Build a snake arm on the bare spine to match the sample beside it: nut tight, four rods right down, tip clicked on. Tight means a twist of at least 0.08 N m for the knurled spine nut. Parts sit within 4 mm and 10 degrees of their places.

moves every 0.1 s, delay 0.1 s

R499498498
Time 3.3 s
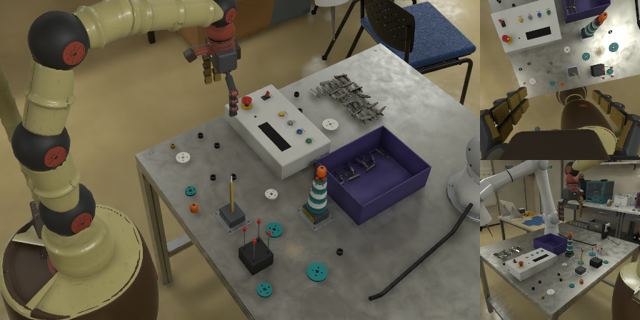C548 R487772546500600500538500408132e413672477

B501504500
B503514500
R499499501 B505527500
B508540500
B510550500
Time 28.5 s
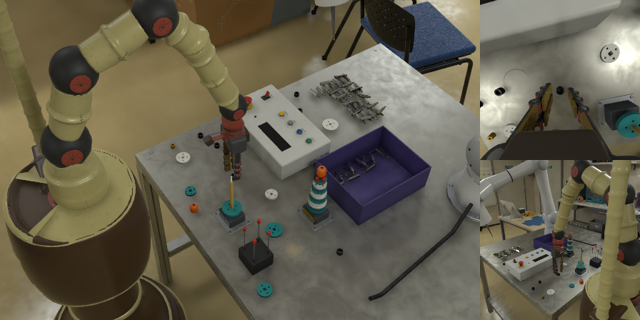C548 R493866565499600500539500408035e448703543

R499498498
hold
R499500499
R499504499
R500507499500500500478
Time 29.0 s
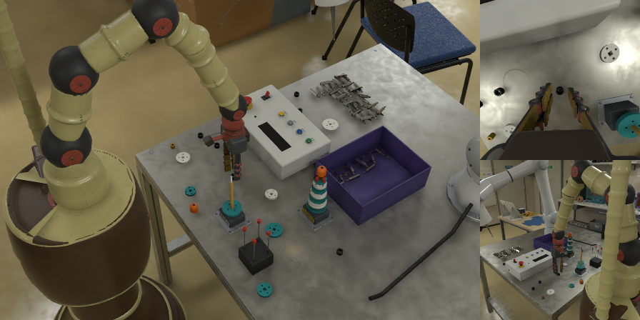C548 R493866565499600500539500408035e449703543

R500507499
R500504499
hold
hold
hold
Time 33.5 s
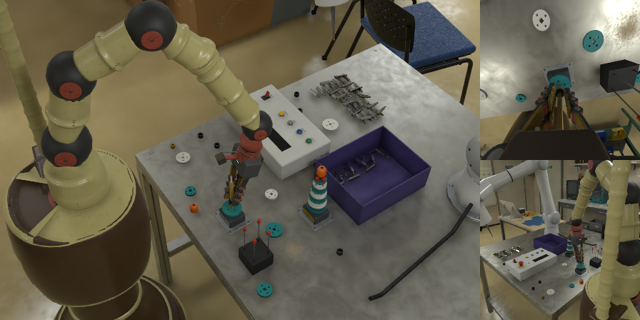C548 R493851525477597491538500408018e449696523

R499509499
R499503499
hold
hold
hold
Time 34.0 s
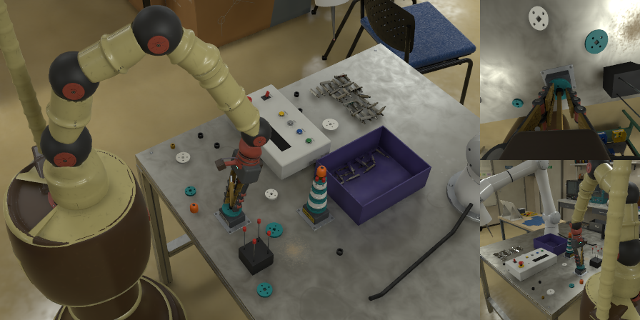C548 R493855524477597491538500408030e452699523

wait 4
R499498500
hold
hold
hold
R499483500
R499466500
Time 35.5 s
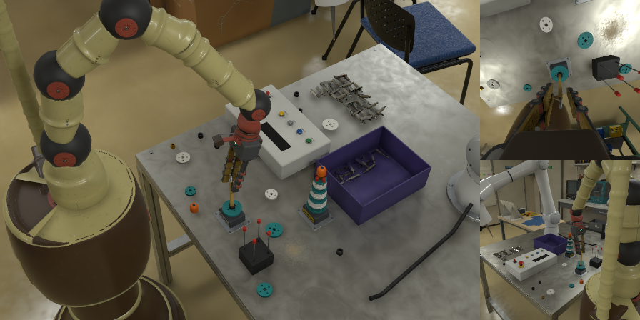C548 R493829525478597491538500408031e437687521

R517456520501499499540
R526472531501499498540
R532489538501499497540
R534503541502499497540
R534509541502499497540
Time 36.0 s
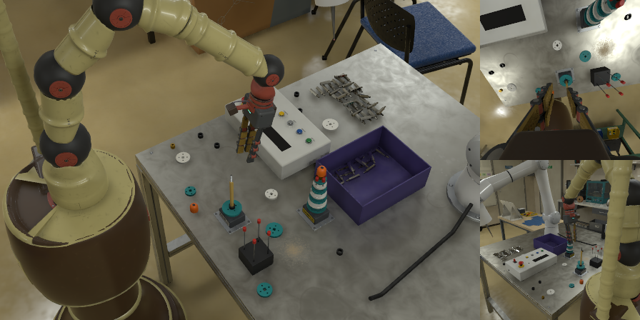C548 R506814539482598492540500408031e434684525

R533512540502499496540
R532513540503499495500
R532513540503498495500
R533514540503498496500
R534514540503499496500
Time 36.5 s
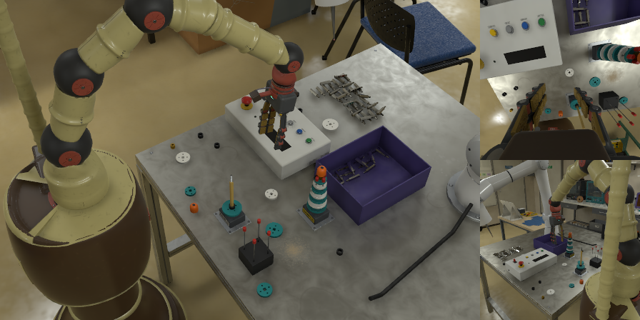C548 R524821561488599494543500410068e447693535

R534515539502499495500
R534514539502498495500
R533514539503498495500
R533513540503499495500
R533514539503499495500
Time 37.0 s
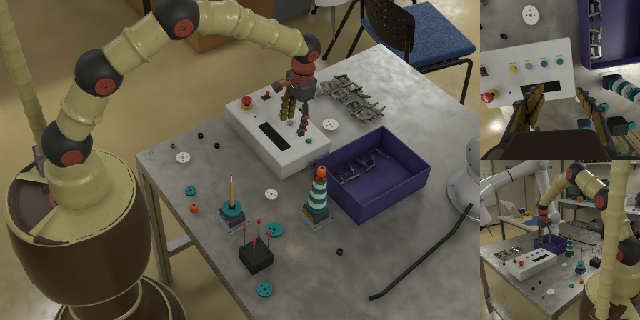C548 R542830582494600497545500411072e460706546

R534514539503499495500
R534514539503498495500
R533514539503498496500
R533514540503499496500
R534514539503499495500
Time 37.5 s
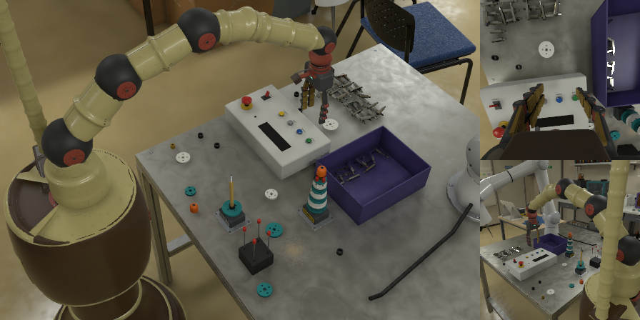C548 R560838603501600500547500412072e471724557

R533516538503498495500
R528521534503498496500
R524528529502499496500
R517537520502500496500
R510545511
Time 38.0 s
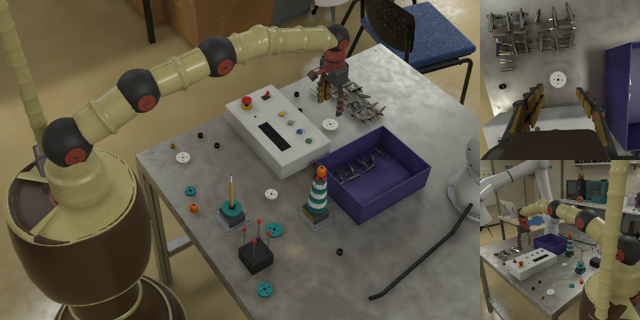C548 R576850622506600503549500413072e481753567

R504542503
R500534500
R498518499
hold
hold
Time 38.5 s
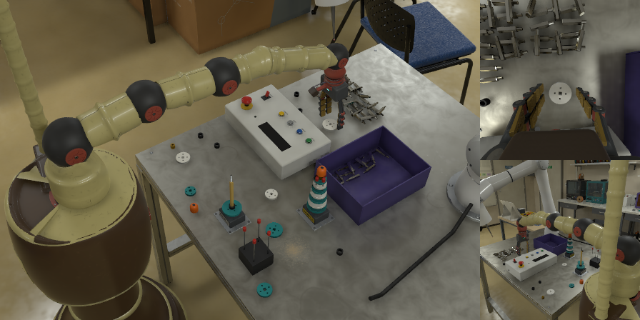C548 R578867624508600504549500413072e483772570

hold
hold
hold
R497498496
R495498495
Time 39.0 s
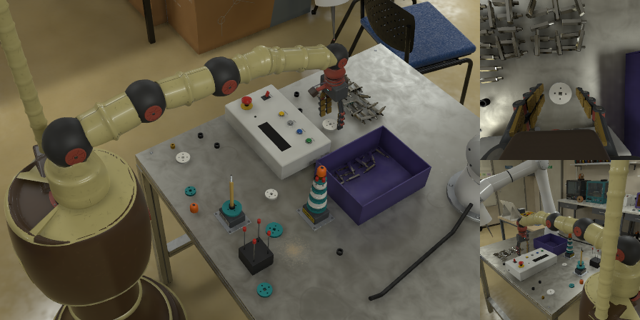C548 R578867624508600504549500413072e483772570

R495497495
hold
hold
hold
R498502498
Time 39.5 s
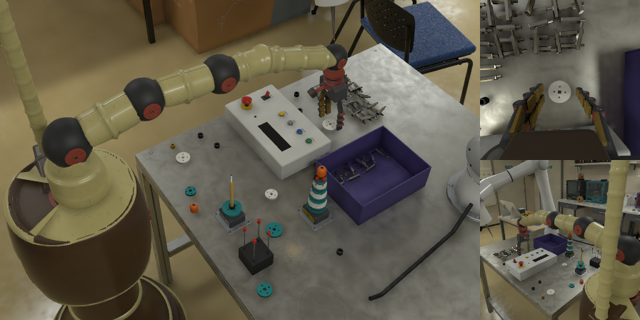C548 R578867623508600504549500413072e483770569

R498505499500500500478
R497507498
R497505498
R497502498
hold
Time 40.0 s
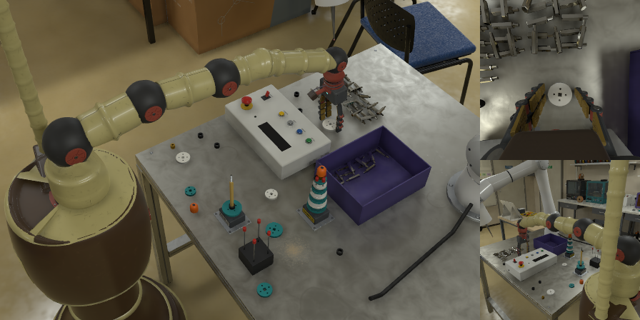C548 R578871624508600504549500413063e483774570

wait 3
R497498497
hold
hold
R497482497
R496465496501499500500
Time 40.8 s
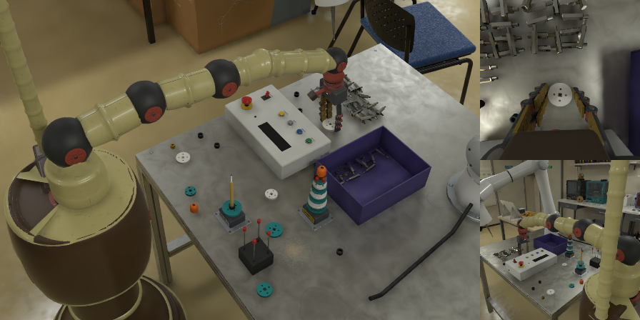C548 R578871624508600504549500413055e483774570

R492449492501498499500
R486448485500498500500
R483449480
R480455476500498501500
R475462471
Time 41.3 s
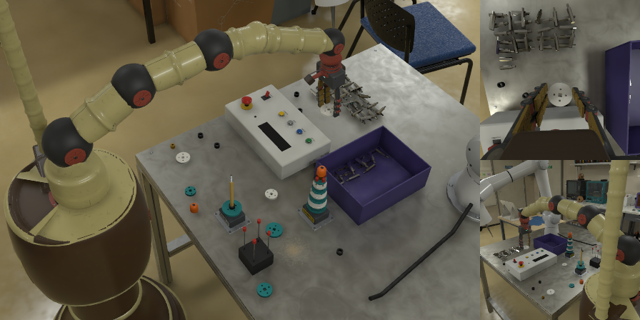C548 R573846618509599505551500414055e479746566

R472466466499498501500
R469471462499498501500
R467476460499498502500
R466481459499498502500
R466484458499498501500
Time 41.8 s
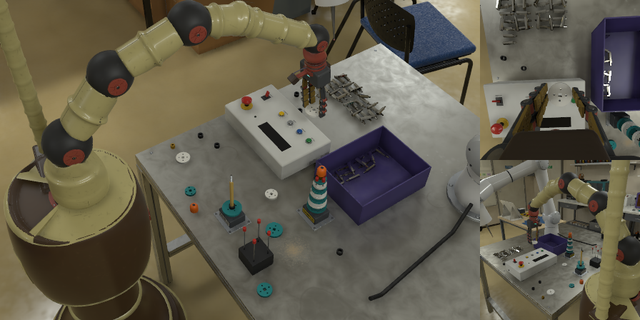C548 R557831600509599506555500416055e466717554

R465487458
R465488457499499501500
R465489457500498501500
R465489457500498501500
R465489457
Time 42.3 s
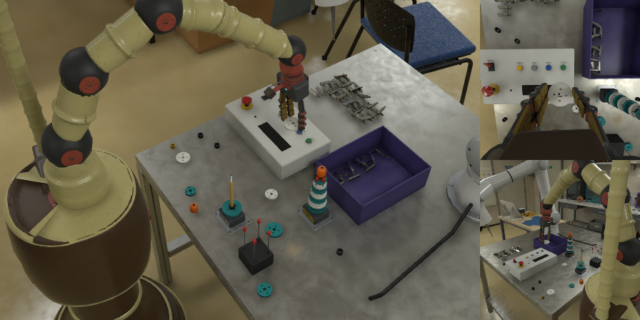C548 R538825578509599506557500418055e451699541

R465488457499499501500
R464489457499498502500
R465488457499498501500
R465489458499498501500
R465489458
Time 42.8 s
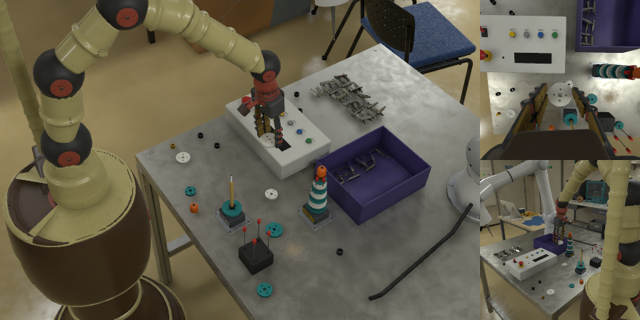C548 R519819556509599507560500420055e434686529

R465489457499499501500
R465488457499498501500
R465489458
R466490459499499501500
R471497464499499501500
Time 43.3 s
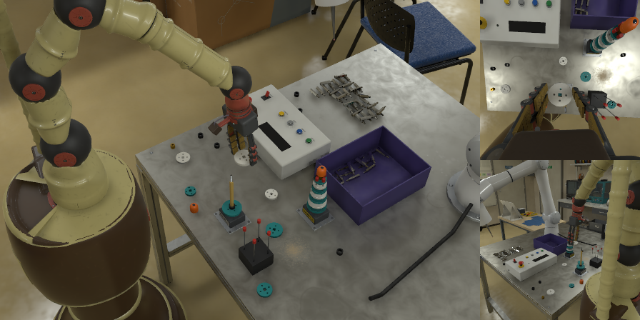C548 R500814534508599507562500421055e415678519

R477504472499498501500
R487505484
R496502494
hold
hold
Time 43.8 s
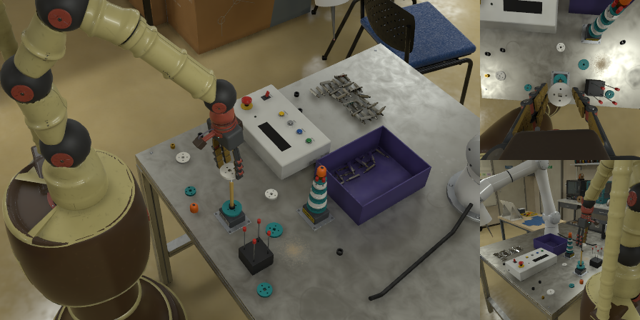C548 R492815524507600506564500423055e408677515

R499498499
hold
R500498500
hold
R501499500
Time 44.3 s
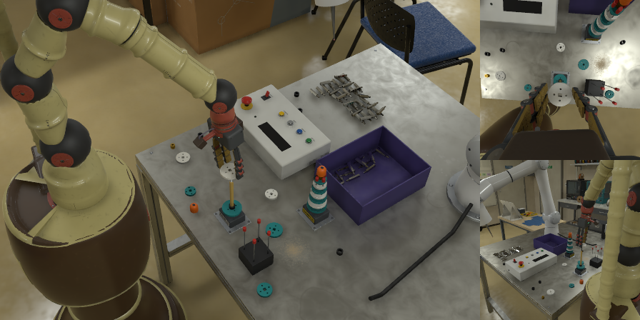C548 R492815524507600506563500423055e408677516

hold
hold
hold
R499502500
R499505500
R499507500
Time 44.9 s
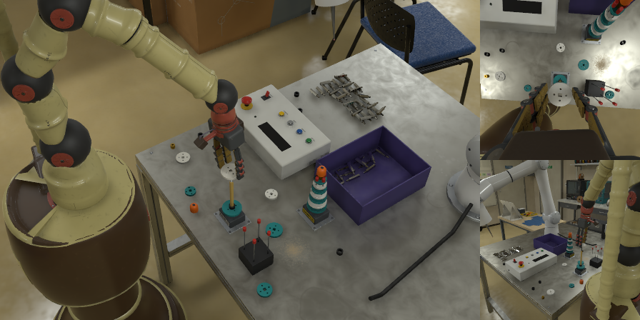C548 R492816525507600506563500423055e408677516

R500507500
R499509499
R499511499
R499513499
R499515500
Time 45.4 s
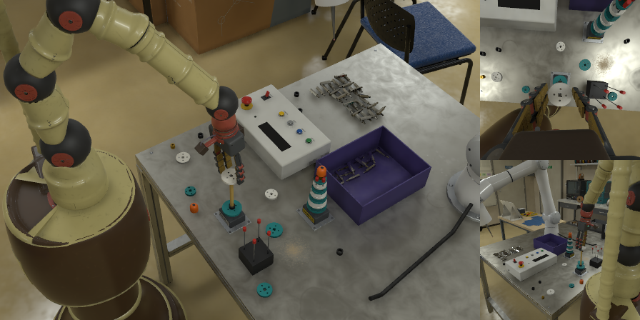C548 R492822525507600506563500423055e412679516

R499517500499499502500
R500518500497499504500
R501525500493500508500
R501533501490500511500
R501537501488500513500
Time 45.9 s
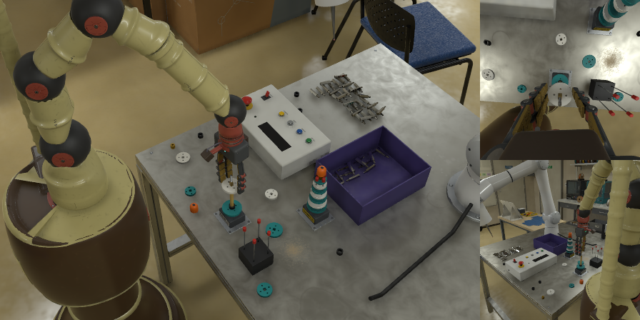C548 R493834525498600499564501423055e424683518

R501537501489500512500
R501533500492500508500
R500527500496500504513
R500518499499500501500
R500510499
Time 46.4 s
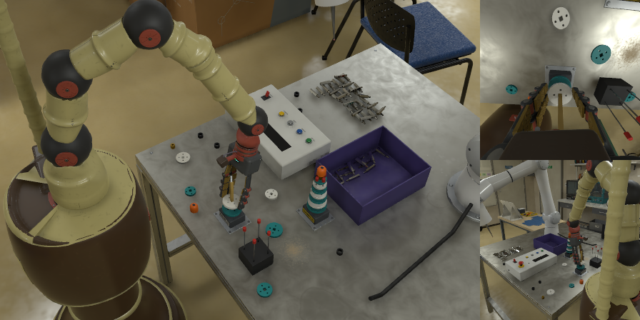C548 R493851526480597484564500423055e447697525

Re510503502
hold
R499499500
hold
hold
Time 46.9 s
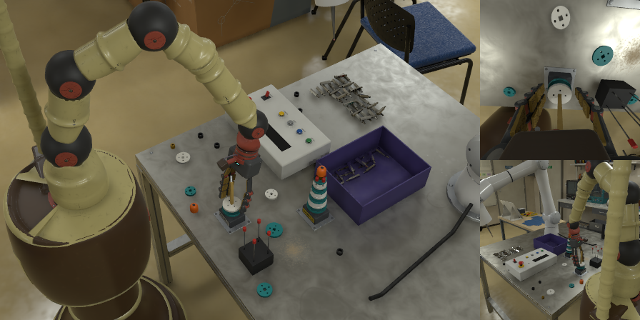C548 R493853526481597485564500423068e449698526

hold
hold
hold
R500499500
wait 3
R499484500
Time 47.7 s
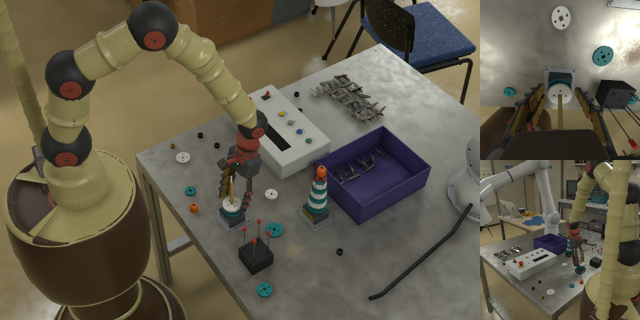C548 R494854526481597485564500423068e449698526

R499468500
R499454500
R499449500
R499446501
R498446503
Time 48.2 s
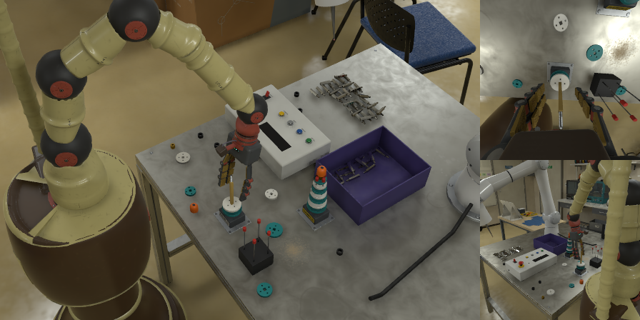C548 R494837526482597485564500423068e439689524

R498447509500501500500
R496451517501502500500
R493464529502504499500
R491480540502505498467
R490499546502505497500
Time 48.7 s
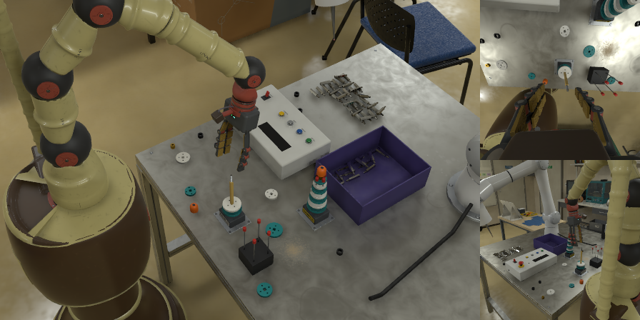C548 R492812533483598487561500421068e423680523

R489515547503506497500
R489526543503506497500
R490531540504505497500
R490533538504504497500
R491535537504504497500
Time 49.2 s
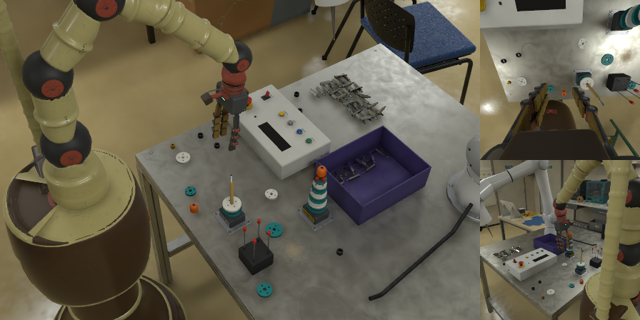C548 R487820557488599491553499415051e424682531

R491536537503505497500
R491536536503505497500
R491536536503504497500
R491536536503504496500
R491536536503504496500
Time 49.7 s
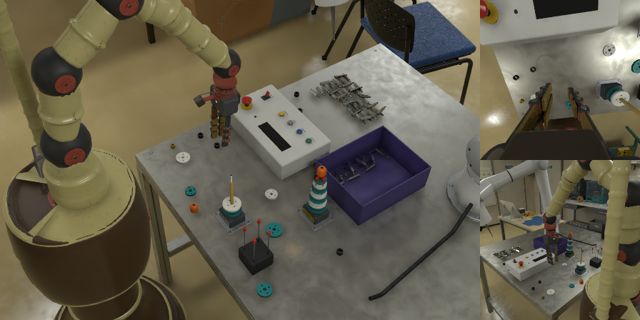C548 R483840577492600495547499412035e431690543

R491535536503504496500
R491535536503505497500
R491534533503504497500
R494529522503503498500
R496523511
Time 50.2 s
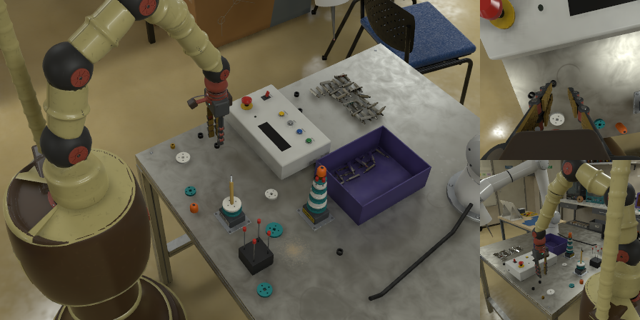C548 R479859596498600498540499408035e436702559

R498513503
R499503500501500499500
hold
hold
R500503499
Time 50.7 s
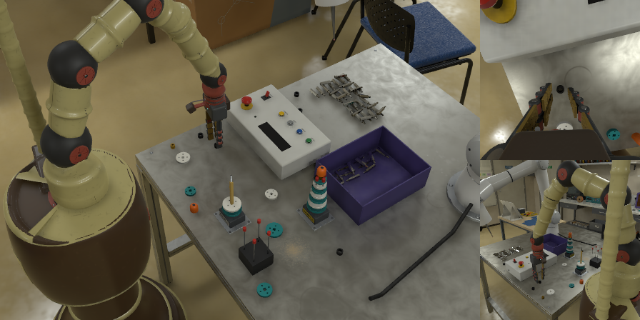C548 R478865599500600500538500408035e438706562

R500506499500500500478
R500507498
R499506498
R499503498
hold
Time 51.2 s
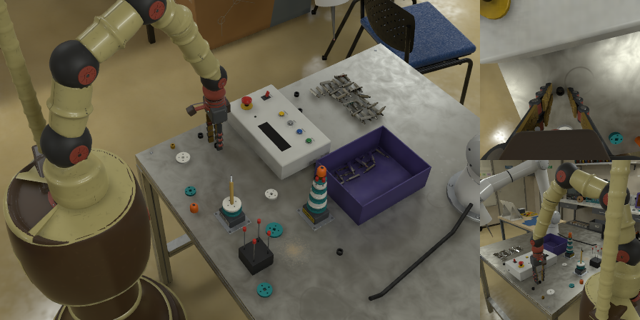C548 R478869599499600499538500408032e440708564

hold
hold
hold
R500498499500500500495
hold
hold
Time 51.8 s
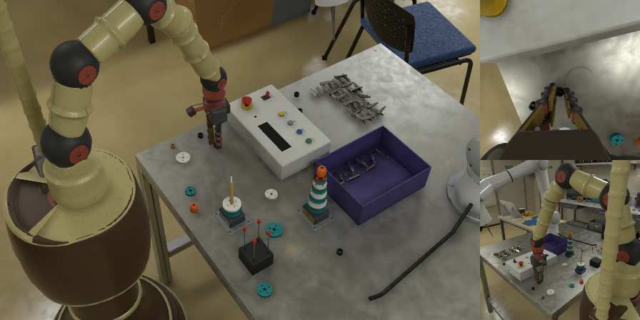C548 R478869599500600499538500408017e440708564

R499499499
R499496499
R500483498
R501467494
R502456484
R504454473
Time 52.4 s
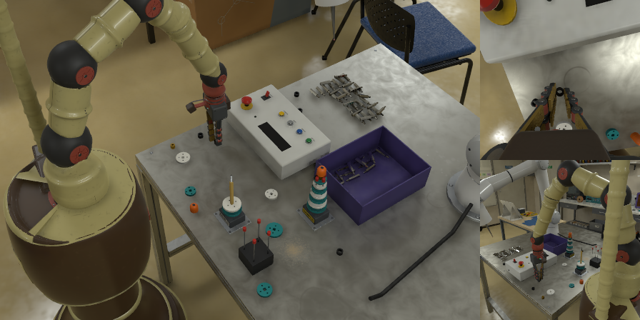C548 R478863599500600500538500408017e437704561

R506458463
R508464456
R509469453
R509471451
R508472450
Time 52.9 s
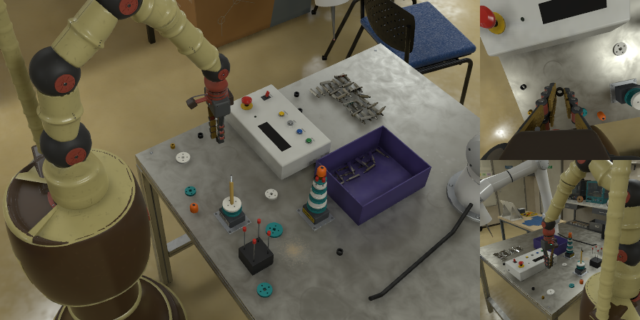C548 R482842580500600501538501408017e428689543

R508471450
R509471450
R509471450
R509472450
R509472450
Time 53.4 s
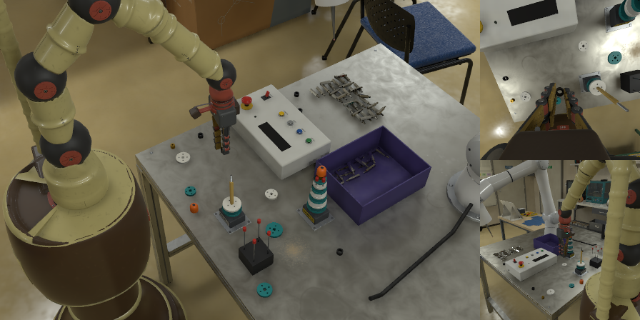C548 R486827554500600501538501408017e419681527

R509471449
R508473450
R507482457
R506493466
R504499480
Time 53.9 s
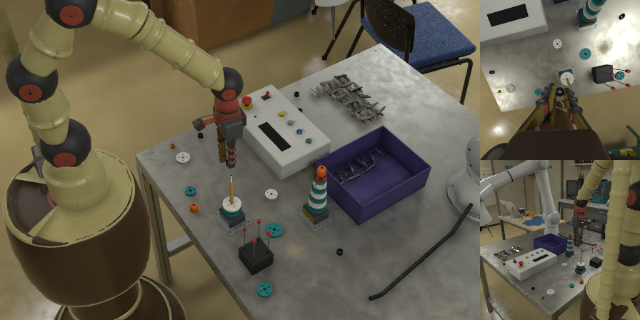C548 R491814529500600501538501408017e411677518

hold
hold
hold
R498503499
R499507499
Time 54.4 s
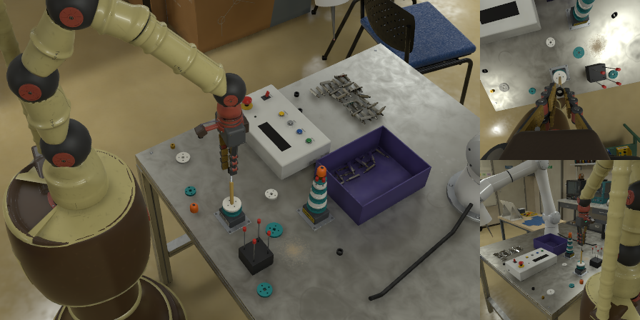C548 R492814524499600500538500408017e412677517

R499510499
R499512499
R499516499
R499521499
R499526499
